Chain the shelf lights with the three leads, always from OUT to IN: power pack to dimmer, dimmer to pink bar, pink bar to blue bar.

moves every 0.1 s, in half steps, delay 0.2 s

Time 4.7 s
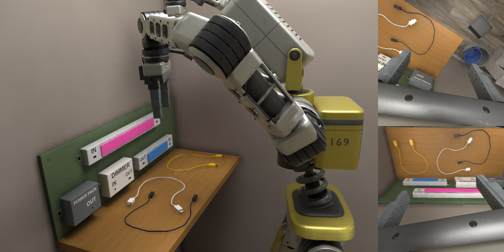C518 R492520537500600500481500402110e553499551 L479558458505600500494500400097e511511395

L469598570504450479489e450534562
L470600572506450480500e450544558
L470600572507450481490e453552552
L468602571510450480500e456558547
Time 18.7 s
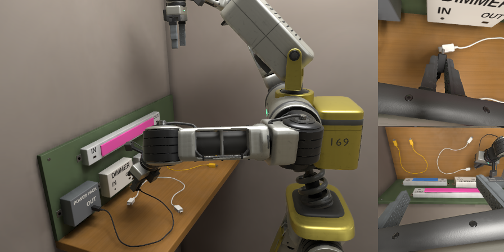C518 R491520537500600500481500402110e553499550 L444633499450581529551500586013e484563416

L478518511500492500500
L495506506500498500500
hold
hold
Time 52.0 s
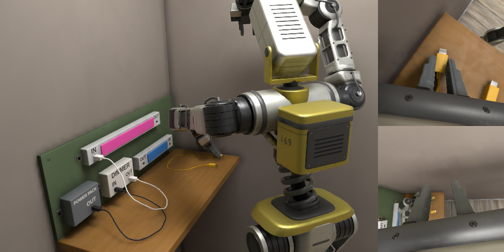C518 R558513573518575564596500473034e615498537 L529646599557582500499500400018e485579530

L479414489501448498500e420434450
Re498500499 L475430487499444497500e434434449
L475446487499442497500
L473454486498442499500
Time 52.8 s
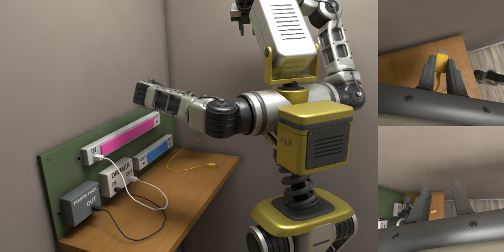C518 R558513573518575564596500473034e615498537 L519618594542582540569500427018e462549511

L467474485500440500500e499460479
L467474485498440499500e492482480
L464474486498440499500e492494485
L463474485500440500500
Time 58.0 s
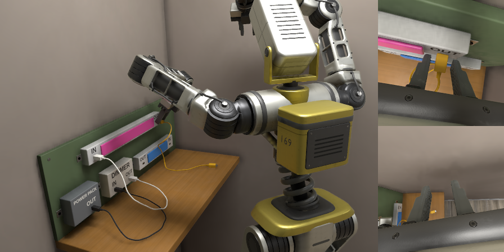C518 R558513573518575564596500473034e615498537 L465599582448582525543500590034e464533505

L577442467500538500500
L598452462500546500500e498466463
L611466458498550499500e502470470
L617474456498554499500e505478478
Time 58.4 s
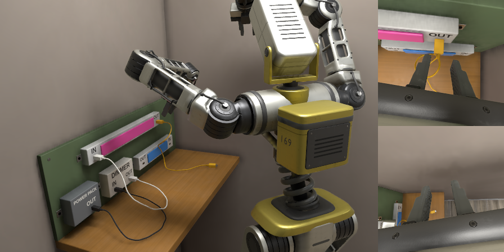C518 R558513573518575564596500473034e615498537 L478587577455582536562500578034e463527497

L616482458500556500500
L600496466500560500500
L580512476498564499500
L557528489498564499500
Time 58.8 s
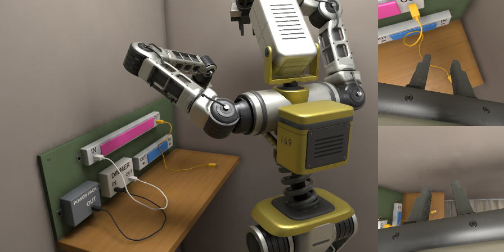C518 R558513573518575564596500473034e615498537 L500583569470582549585500552034e463524494

L539538498501564498500e470538485
L526546502501566498500e466544478
L514552507498566499500
L508556511500566500500
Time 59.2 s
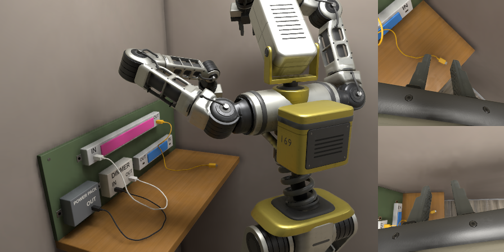C518 R558513573518575564596500473034e615498537 L514589566500582558600500501034e457531490

L502558514500566500500
L500560513500566500500
L500560513500566500500
L499560515502566501500
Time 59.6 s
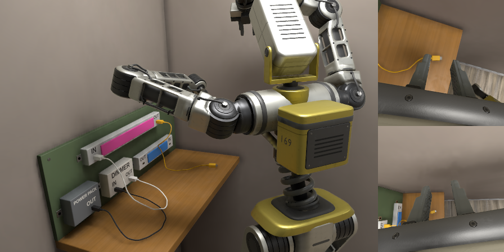C518 R558513573518575564596500473034e615498537 L515601568527582550588500453034e452543489

L499558515502566501500
L500558513502566501500
L500560513500566500500
L502560514500568500500
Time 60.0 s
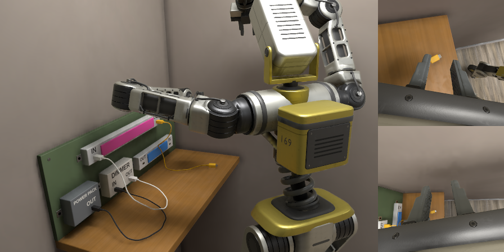C518 R558513573518575564596500473034e615498537 L515614571547582532556500417034e451555495

L502558514503566499500
L500556513503564499500e537540559
L498552513502558501500e543532560
L499540511502546501500
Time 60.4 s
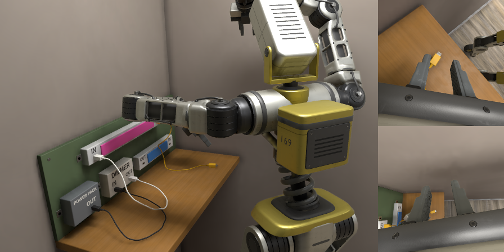C518 R558513573518575564596500473034e615498537 L515627574558582506511499401034e458566508

L501530507502532501500
L500516504500516500500
hold
hold
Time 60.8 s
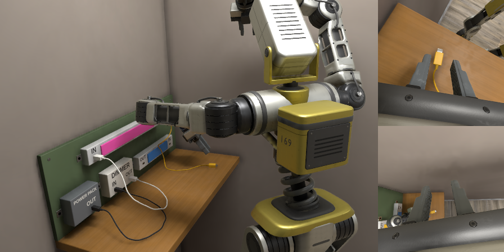C518 R558513573518575564596500473034e615498537 L515635576557582488480500402034e465571516

L500500500502500501500
hold
L500502500
L505516498500494504500
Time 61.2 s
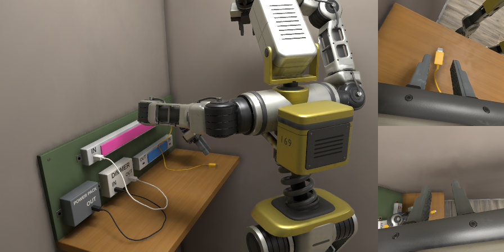C518 R558513573518575564596500473034e615498537 L515635576557582488479500402034e464571516

L511532496501490507500
L516548495502488510500
L516554495502486510500
L513546497502490505500
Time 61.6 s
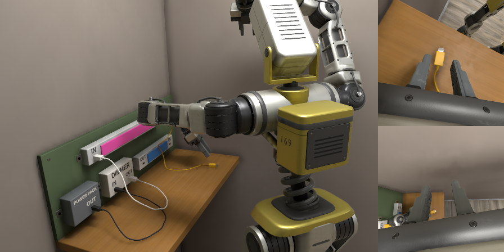C518 R558513573518575564596500473034e615498537 L517640576554584491484500401034e464572516

L507534499501494503500
L503522499
L500514500
L500506500
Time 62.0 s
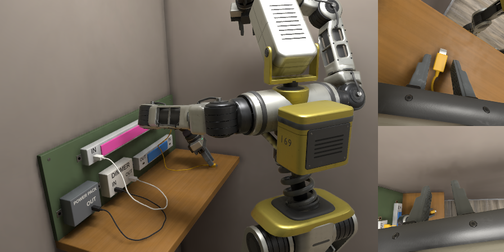C518 R558513573518575564596500473034e615498537 L519649575551586495490500400034e465575516

hold
L500500500500500500466
hold
hold
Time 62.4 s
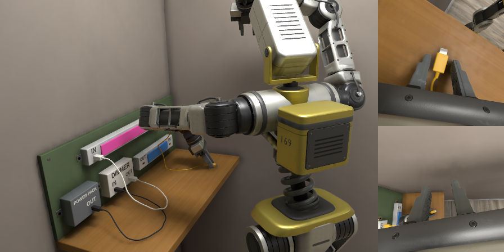C518 R558513573518575564596500473034e615498537 L519650575551586495490500400034e465576516

hold
hold
hold
L502478501500488500500
L502458501500474500500
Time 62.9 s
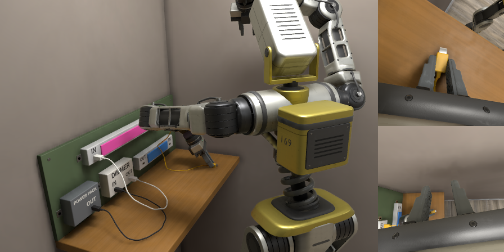C518 R558513573518575564596500473034e615498537 L519650575551586495491500400018e465576516

L501450503500460500500e472458475
L502456505500450500500e476454477
L504464509500446500500
L504472509500444500500
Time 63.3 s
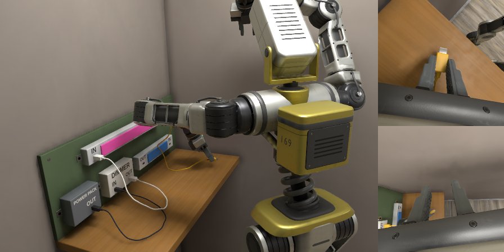C518 R558513573518575564596500473034e615498537 L520641576550586509518500402018e460568511

L504480509498444499500
L504482509498442499500
L504484511500442500500
L502486510500442500500e513454509
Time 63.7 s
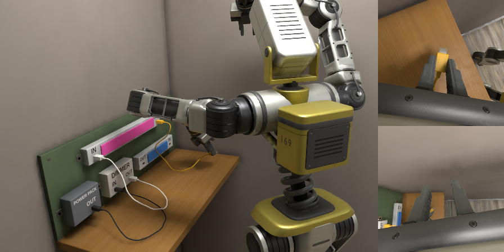C518 R558513573518575564596500473034e615498537 L520636578542586529557500418018e459558509

L499486511498442499500e510474507
L496486512500442500500e509490509
L494488512500442500500e510498512
L493488514500442500500e511504514
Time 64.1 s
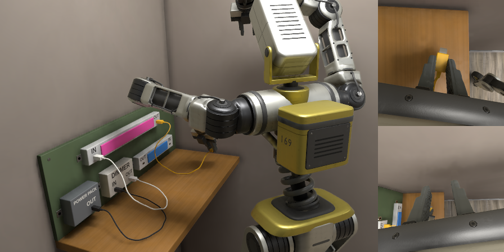C518 R558513573518575564596500473034e615498537 L521633580529586542583500444018e461552510

L490490515500442500500e513506518
L488492514500442500500e518504522
L486492513500442500500e521502524
L486490515500442500500e523500525
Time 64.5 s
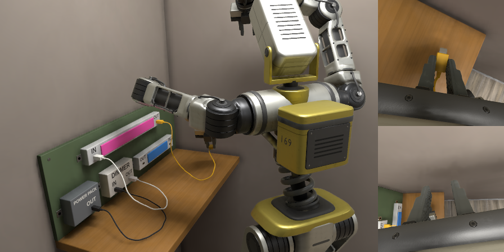C518 R558513573518575564596500473034e615498537 L518631583506586551599500489018e464553515

L483492516500442500500e527500527
L480492517500442500500
L476494517500442500500
L472494519502442501500
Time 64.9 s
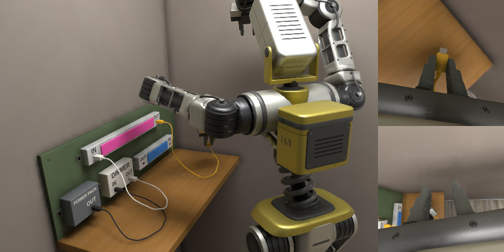C518 R558513573518575564596500473034e615498537 L515629586484586548595500532018e470553521

L464494522502444501500
L452496525500444500500
L431500530500448500500
L414506537500456500500e506508505
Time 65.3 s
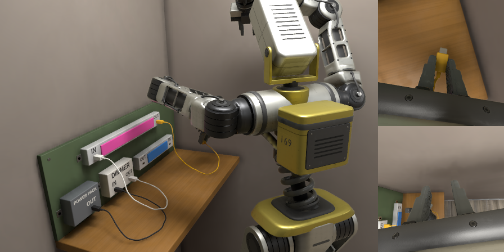C518 R558513573518575564596500473034e615498537 L507627591465586537573500569018e475555525

L408516541502462501500
L413524539502468501500
L433530531500478500500
L453526521500486500500
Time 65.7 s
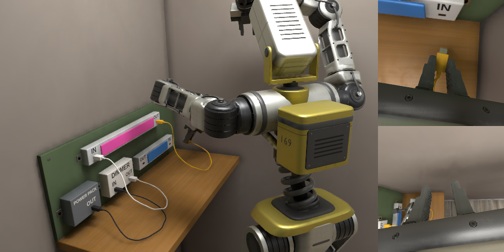C518 R558513573518575564596500473034e615498537 L488631599455586525549500587018e477559527

L477516511502492501500
hold
hold
hold
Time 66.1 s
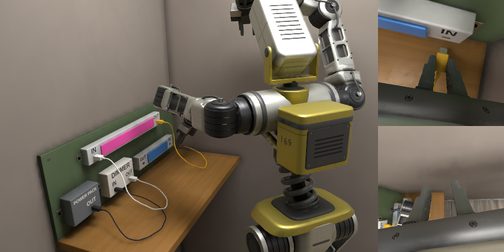C518 R558513573518575564596500473034e615498537 L481635602453586522542500591018e478563528

L491500504
L482500509
L480500508498500499500
L486500506
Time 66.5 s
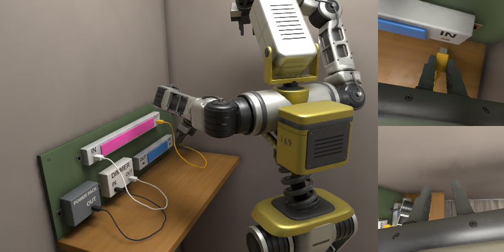C518 R558513573518575564596500473034e615498537 L479634603453585522543500591018e478563528

L488500505
L488500505
L485500508
L482500509
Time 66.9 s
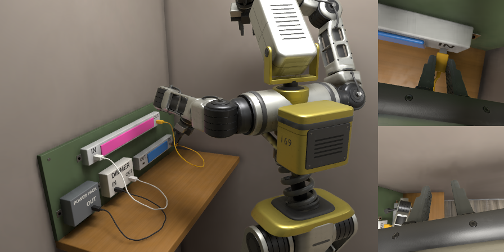C518 R558513573518575564596500473034e615498537 L477634604453586522543500590018e478563528

L479500510501500503500
L477502511
L479502510
hold
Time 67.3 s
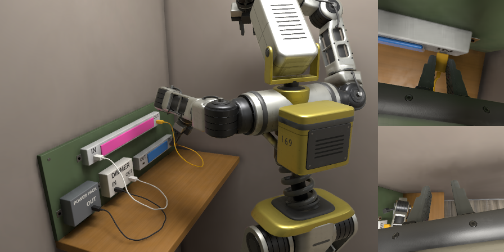C518 R558513573518575564596500473034e615498537 L475634605454586521543501590018e479564528

hold
L489500504
L495500502502500501500
L498500499
L500500500
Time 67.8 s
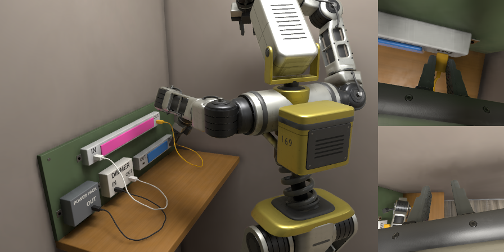C518 R558513573518575564596500473034e615498537 L475634605454586521543501590018e479564528

L501500498
hold
hold
L501500498498500499516
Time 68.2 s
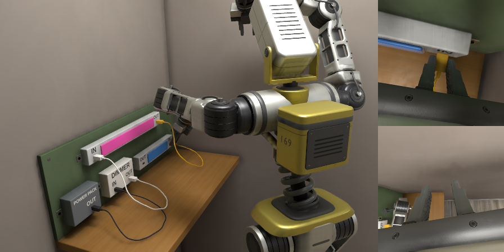C518 R558513573518575564596500473034e615498537 L475634605454586522543500590018e478564528

hold
L502500501500500500500
hold
hold
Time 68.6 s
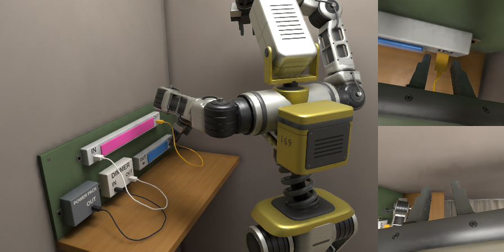C518 R558513573518575564596500473034e615498537 L475634605454586521543500590034e478564528

hold
L510484494
L524466488
L539446481
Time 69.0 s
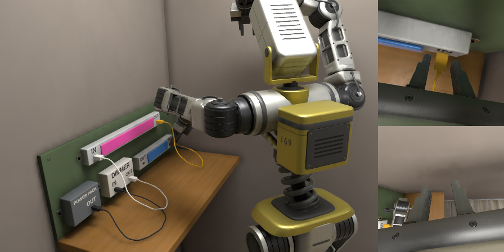C518 R558513573518575564596500473034e615498537 L476634605454586521543500590034e479564528

L548434475500500500503
L557428468
L560432461500500500504
L564438454e502454492
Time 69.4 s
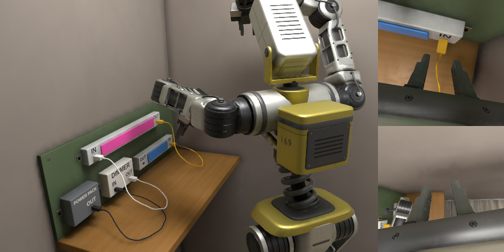C518 R558513573518575564596500473034e615498537 L486620599454586522543500590037e477554526

L565444448498498499506e505452491
L564450445e507462495
L561456446498500499503e507470495
L550468456
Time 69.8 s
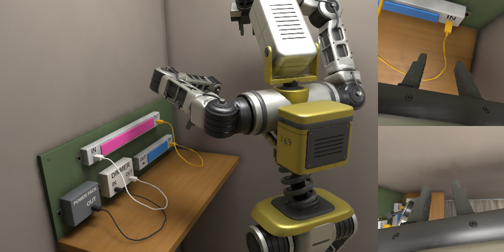C518 R558513573518575564596500473034e615498537 L500607588454586522543500590047e477545524

L537478467
L520488483
hold
hold
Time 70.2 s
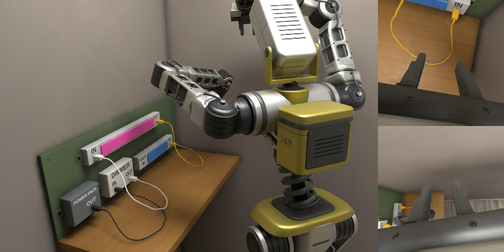C518 R558513573518575564596500473034e615498537 L508602581454586522543500590050e479541524

hold
hold
hold
hold
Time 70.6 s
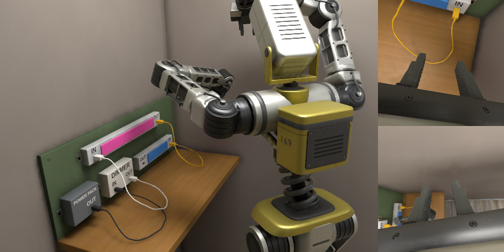C518 R558513573518575564596500473034e615498537 L508602581454586521543500590050e479541524

hold
hold
hold
hold
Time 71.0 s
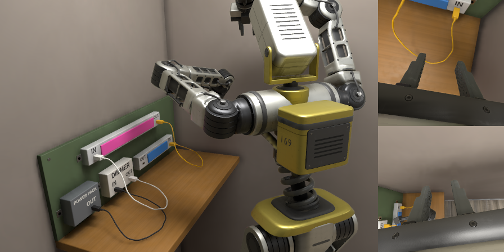C518 R558513573518575564596500473034e615498537 L508602581454586521543500590050e479541524

hold
hold
hold
hold
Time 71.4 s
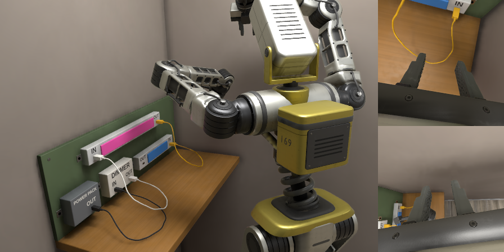C518 R558513573518575564596500473034e615498537 L508602581454586521543500590050e479541524

done
